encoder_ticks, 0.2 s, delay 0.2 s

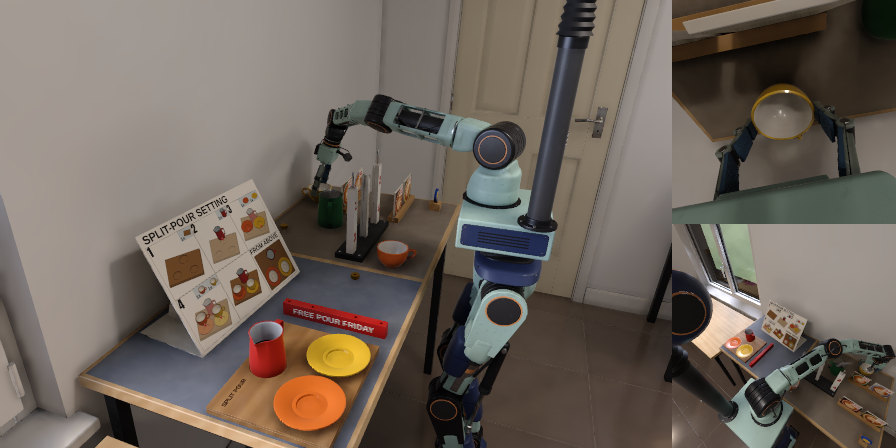R joints 17 83 -56 44 73 64 119, 665 -387 61, 27 0 -96, -3 100 -1, 92. Torso joints 439. Base. Camera 38 1292 734, 29 -86 -42, -95 -32 1
2236,2989,1412,2554,2883,2775,3404,92,439,0,0,2048

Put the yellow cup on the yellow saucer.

2185,2867,1418,2669,2835,2837,3265,70,439,0,0,2048
